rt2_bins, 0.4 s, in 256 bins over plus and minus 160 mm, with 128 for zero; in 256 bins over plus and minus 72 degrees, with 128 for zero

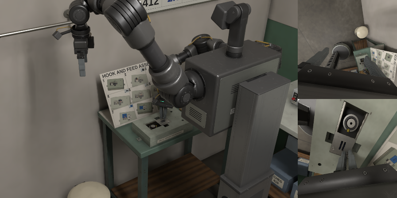R 468 -2 66, 0 0 -100, 83 56 0, 8. L 344 495 548, 0 0 -100, 86 -51 0, 110. Base. Camera -824 1043 1169, 69 -51 -52, -58 -81 2

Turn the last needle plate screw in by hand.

0 128 128 128 128 128 43 238 128 128 128 128 128 128 0 128 128 128
